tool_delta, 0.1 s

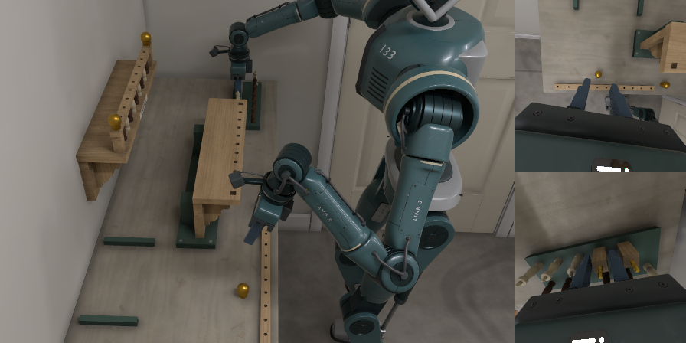R -45 1043 1667, -1 100 0, 3 0 100, 32. L 5 870 841, -35 94 6, 20 1 98, 36. Base. Camera 1094, 1 64 77, 100 -2 0

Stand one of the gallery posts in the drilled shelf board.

R500500500500500500468 L500500500 B500500500
